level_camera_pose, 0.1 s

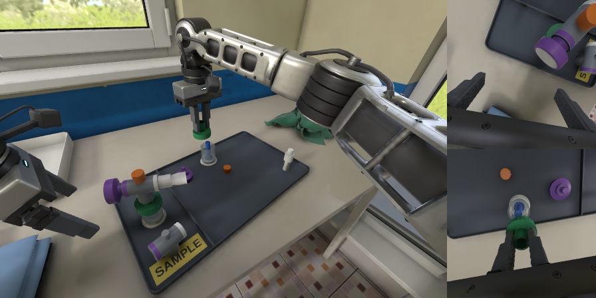R -60 242 443, 0 100 1, -75 1 -66, 20. L -252 266 194, 23 94 25, 74 0 -68, 110. Base. Head -15 36. Camera 1117, 0 59 81, 100 0 0
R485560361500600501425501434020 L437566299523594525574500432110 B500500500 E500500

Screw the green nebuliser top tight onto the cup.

R485560360499600501424500434000
